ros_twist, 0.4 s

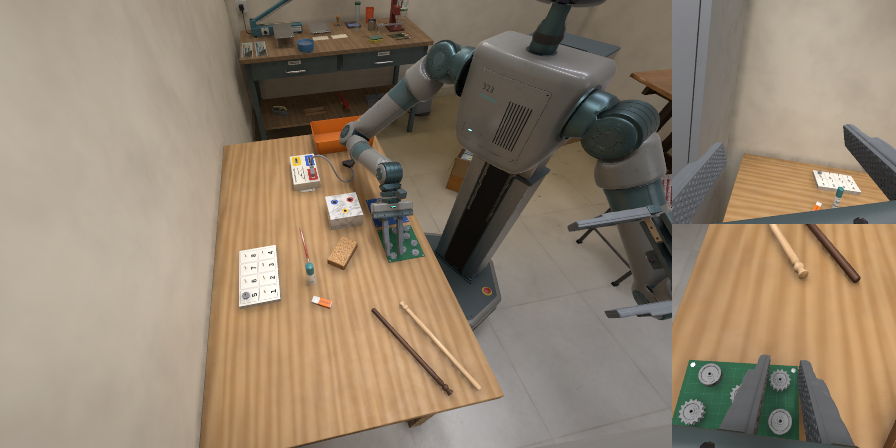R 439 -20 35, 34 57 -75, 86 -52 0, 31. L 457 379 452, 86 -50 -7, -45 -82 34, 128. Base. Camera 932 338 864, -38 -53 -76, -80 61 -2

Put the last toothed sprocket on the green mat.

right_twist: {linear: {x: 0.162, y: -0.054, z: 0.122}, angular: {x: 0.02, y: -0.01, z: -0.24}}
right_gripper: {position: 0.034}
left_twist: {linear: {x: 0.000, y: 0.000, z: 0.000}, angular: {x: 0.00, y: 0.00, z: 0.00}}
left_gripper: {position: 0.128}
cmd_vel: {linear: {x: 0.000, y: 0.000}, angular: {z: 0.000}}
